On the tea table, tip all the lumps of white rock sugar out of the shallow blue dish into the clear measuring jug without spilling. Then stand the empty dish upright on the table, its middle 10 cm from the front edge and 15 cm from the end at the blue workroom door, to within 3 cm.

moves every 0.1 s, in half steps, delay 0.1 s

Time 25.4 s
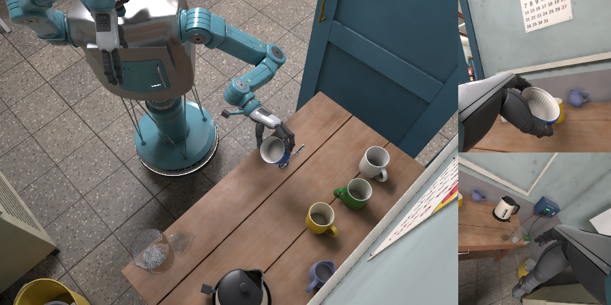C563 R426690412500600500499500400096t515488623i521606624m504606625e362674450 L529770390519565427415548521080t515500624i521405625m504405625e528781490

L572528565487476522500e463530567
L570530563485476521500e459526565
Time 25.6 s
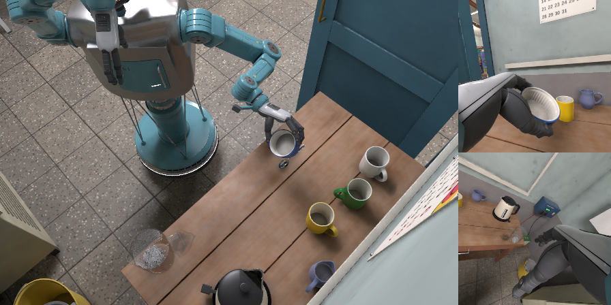C563 R426690412500600500499500400096t515488623i521606624m504606625e362675450 L537772396520563425410542512080t514500624i521405625m504405625e524785499

L566532562485478521500e454528558
L562532561483478521500e452528551
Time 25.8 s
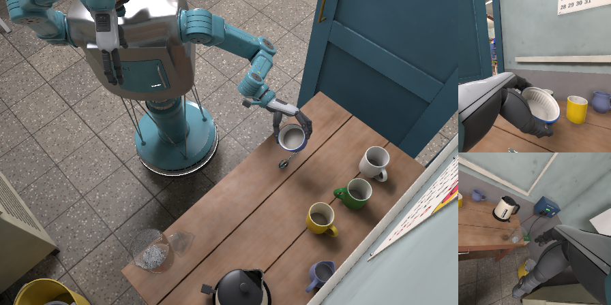C563 R426690412500600500499500400096t515488623i521606624m504606625e362674450 L544776403521561423406534502080t514500624i521405625m504405625e519788506

L560534560482476518500e449526544
L557536558480478518500e449524538
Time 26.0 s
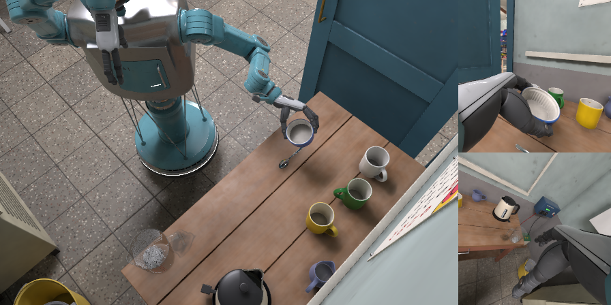C563 R426690412500600500499500400096t515488623i521606624m504606625e362675450 L551779410522558421404526493080t514500624i521405625m504405625e514791511

L553540557479478520500e448524532
L550542554477478520500
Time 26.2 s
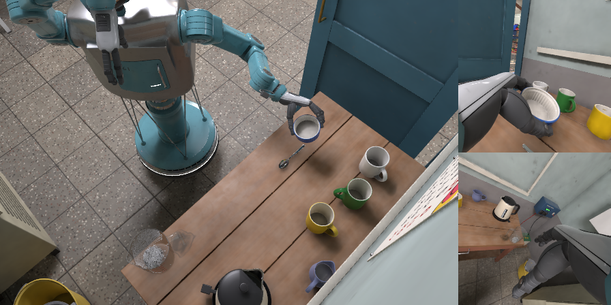C563 R426690412500600500499500400096t515488623i521606624m504606625e362674450 L557783416525553419403519483080t514500624i521405625m504405625e509793516

L544546553478480518500t504458496
L539552554480480514500
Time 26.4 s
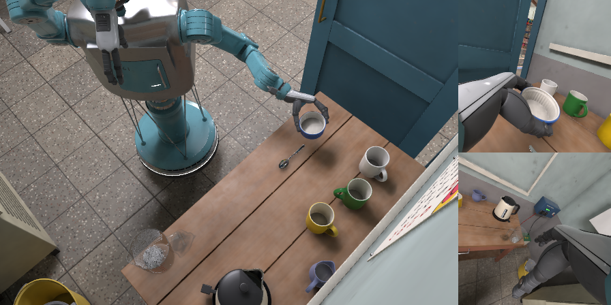C563 R426690412500600500499500400096t515488623i521606624m504606625e362674450 L563787422527548417404510474080t514500624i521405625m504405625e503796518

L532564552488482510500
L525572546495486503500e449514515
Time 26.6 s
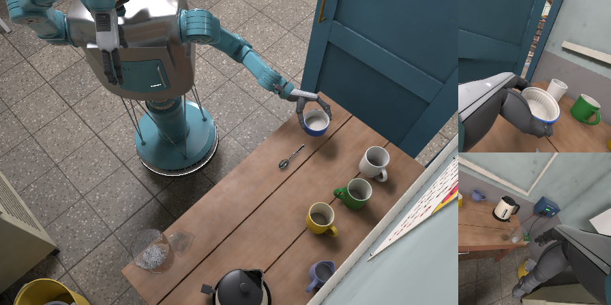C563 R426690412500600500499500400096t515488623i521606624m504606625e362674450 L567792428531543415406502467080t514500624i521405625m504405625e497799520

L513566536
L501554523
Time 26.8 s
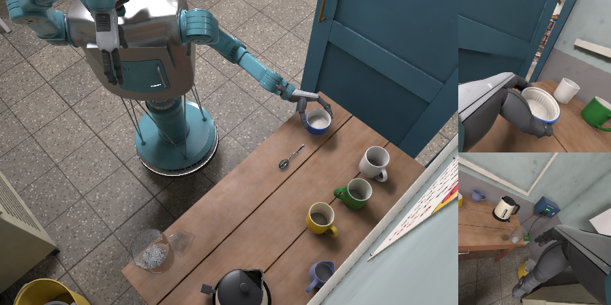C563 R426690412500600500499500400096t515488623i521606624m504606625e362674450 L570800433535542416408500462080t514500624i521405625m504405625e491800521

L497536512
L497520503
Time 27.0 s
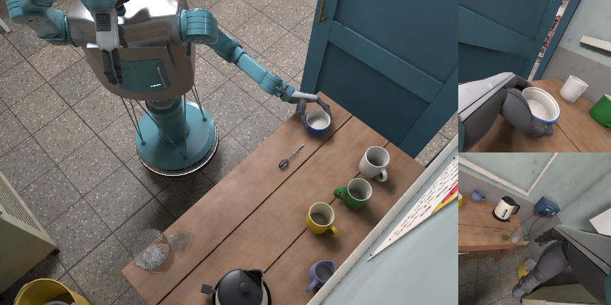C563 R426690412500600500499500400096t515488623i521606624m504606625e362674450 L571806436535542416408500461080t514500624i521405625m504405625e487801523

L498510502
hold
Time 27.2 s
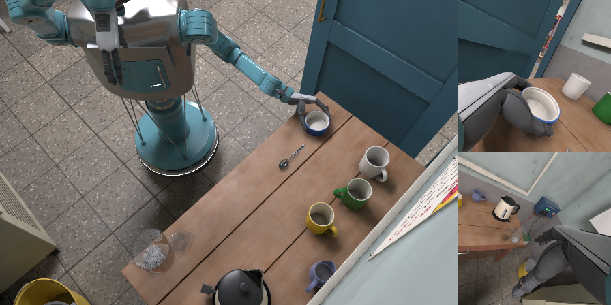C563 R426690412500600500499500400096t515488623i521606624m504606625e362674450 L570809436535542416408500461080t514500624i521405625m504405625e486802522

hold
hold
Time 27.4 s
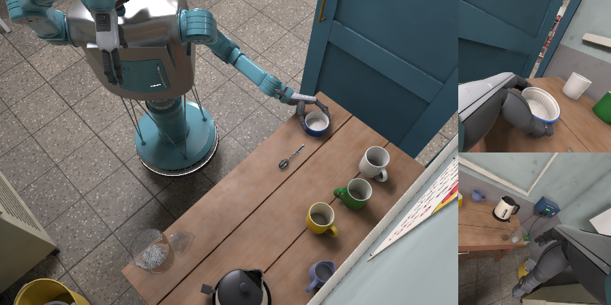C563 R426690412500600500499500400096t515488623i521606624m504606625e362674450 L570809436535542416408500461080t515500625i521405625m504405625e485802522

L500500502t502479500i499515501m500507500
Lt499500500i500500501m500501500
Lt500501500i500499500m500499500
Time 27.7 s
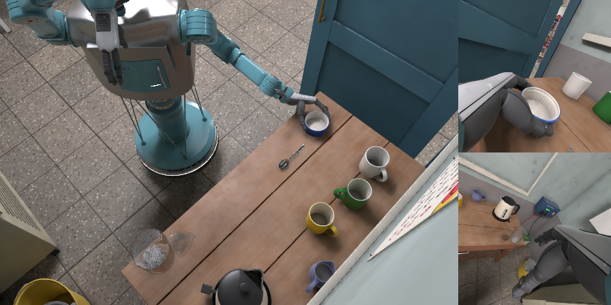C563 R426690412500600500499500400096t515488623i521606624m504606625e362674450 L570809436535542416408500461081t515501624i521404625m504405625e485802523

L499500504t500501500i500499500m500498500
Lt500500501i500499500m500498500
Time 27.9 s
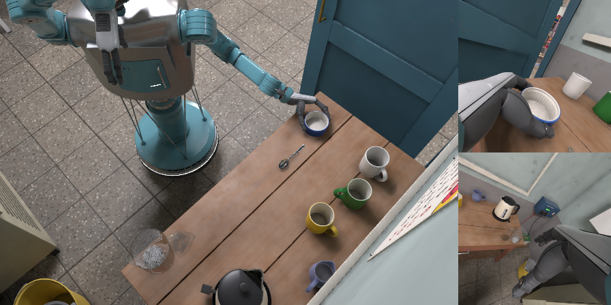C563 R426690412500600500499500400096t515488623i521606624m504606625e362674450 L570809436535542416408500461085t515503624i521403625m504404625e485802523

L499500504t500501500i500498500m500497500
Lt500508499i500495500m500492500
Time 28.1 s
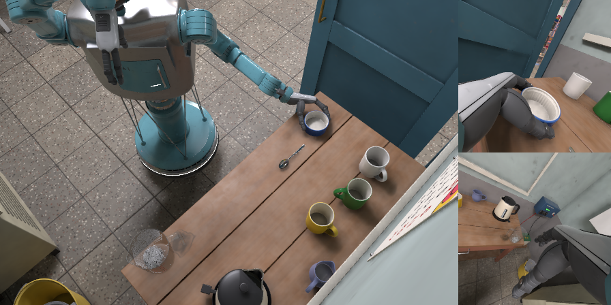C563 R426690412500600500499500400096t515488623i521606624m504606625e362674450 L570809437535542417408500461087t515504624i521401625m504403625e485801523

L497500503t500511498i500493499m500491500
L496494509t500508498
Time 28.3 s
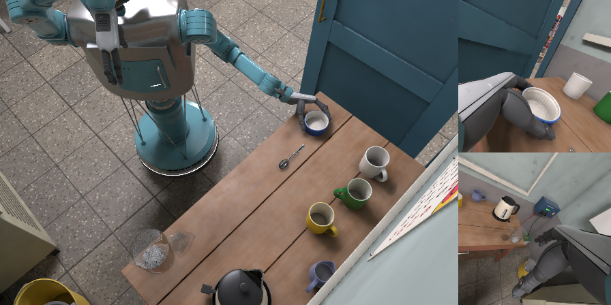C563 R426690412500600500499500400096t515488623i521606624m504606625e362674450 L570809437535542417408500461095t515508624i521397625m504398626e485801523

L492486519t500502500
L487476532
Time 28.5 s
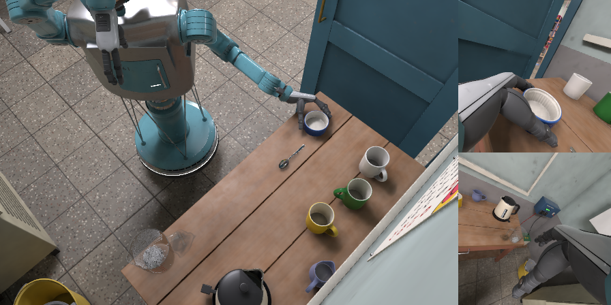C563 R426690412500600500499500400096t515488623i521606624m504606625e362674450 L569808438535542416408500461096t515514622i521394624m504394625e485801524

L483462541e494474546
L481446547e498464555
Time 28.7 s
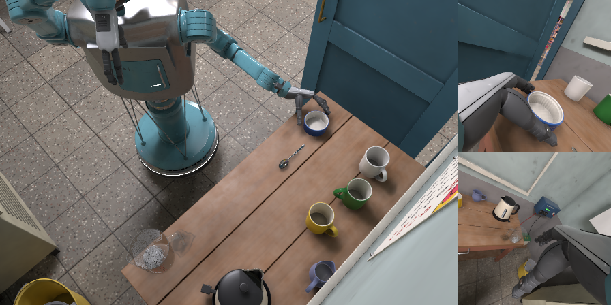C563 R426690412500600500499500400096t515488623i521606624m504606625e362674450 L568805442536542417408500461096t515512623i521394624m504394625e483800527

L481434549e500458555
L482428543e503456550
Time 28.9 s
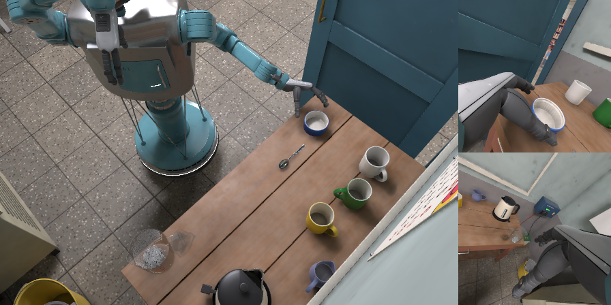C563 R426690412500600500499500400096t515488623i521606624m504606625e362675450 L566799447535542417408500461096t515512623i521394624m504394625e483796533

L484430535e507458541
L491444523e510468529
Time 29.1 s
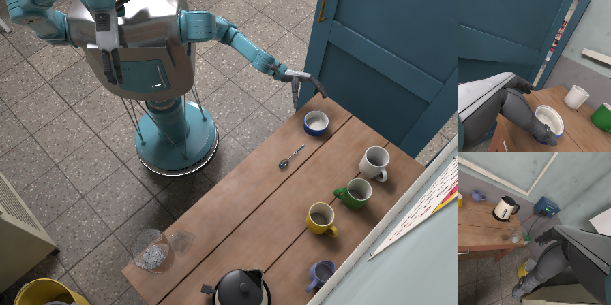C563 R426690412500600500499500400096t515488623i521606624m504606625e362675450 L564791452536542417408500461096t515512623i521394624m504394625e483791539

L495462513e510478519
L497480505
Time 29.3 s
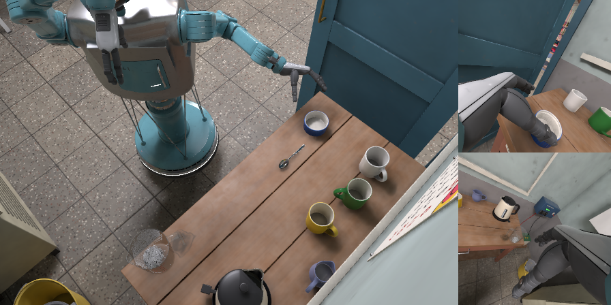C563 R426690412500600500499500400096t515488623i521606624m504606625e362674450 L563786454535542417408500461096t515512623i521394624m504394625e484787542

hold
hold
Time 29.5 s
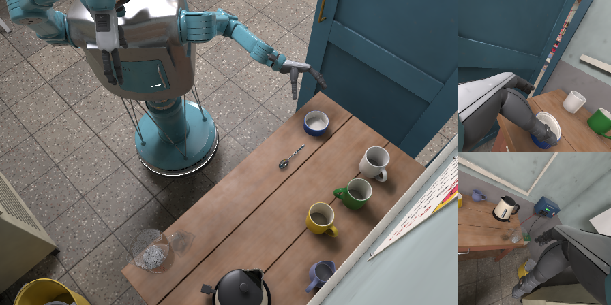C563 R426690412500600500499500400096t515488623i521606624m504606625e362675450 L562784454535542417408500461096t515512623i521394624m504394625e485786543

hold
hold
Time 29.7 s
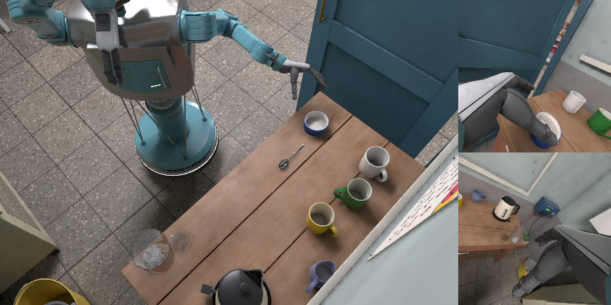C563 R426690412500600500499500400096t515488623i521606624m504606625e362675450 L562784454535542417408500461096t515512623i521394624m504394625e485786543

hold
hold
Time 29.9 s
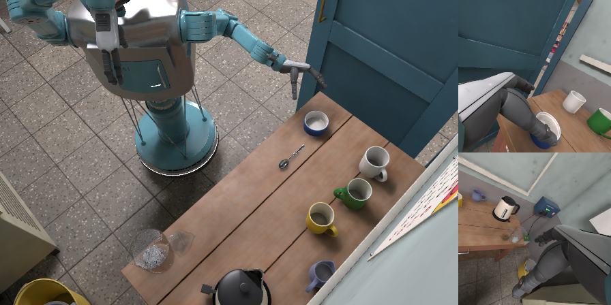C563 R426690412500600500499500400096t515488623i521606624m504606625e362675450 L562784454535542417408500461096t515512623i521394624m504394625e485786543

hold
hold
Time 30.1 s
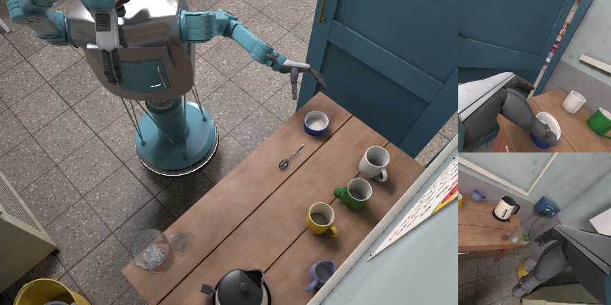C563 R426690412500600500499500400096t515488623i521606624m504606625e362675450 L562784454535542417408500461096t515512623i521394624m504394625e485786543

hold
hold
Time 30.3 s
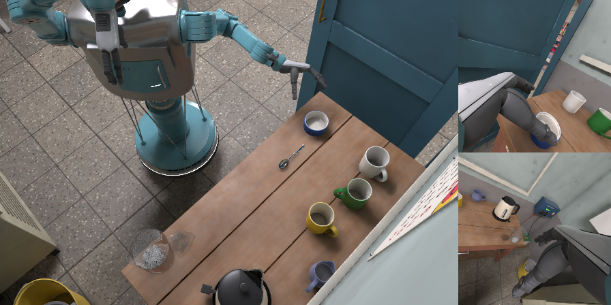C563 R426690412500600500499500400096t515488623i521606624m504606625e362675450 L562784454535542417408500461096t515512623i521394624m504394625e485786543

done
